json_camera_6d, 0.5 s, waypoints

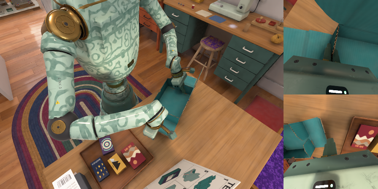R 59 167 691, 8 50 86, -48 78 -41, 0. L 263 -24 937, 44 73 52, -51 68 -53, 2. Base. Camera 746, 0 -61 -79
{"right": {"position": [0.059, 0.167, 0.691], "rotation": [0.872, 0.385, -0.304, -0.484, 0.775, -0.406], "gripper": 0.000}, "left": {"position": [0.263, -0.024, 0.937], "rotation": [0.738, 0.038, -0.673, -0.513, 0.679, -0.525], "gripper": 0.002}, "base": [0.000, 0.000, 0.000]}

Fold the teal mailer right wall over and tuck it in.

{"right": {"position": [0.048, 0.208, 0.711], "rotation": [0.871, 0.380, -0.310, -0.454, 0.865, -0.215], "gripper": 0.000}, "left": {"position": [0.263, -0.020, 0.944], "rotation": [0.734, 0.029, -0.678, -0.512, 0.679, -0.526], "gripper": 0.000}, "base": [0.000, 0.000, 0.000]}
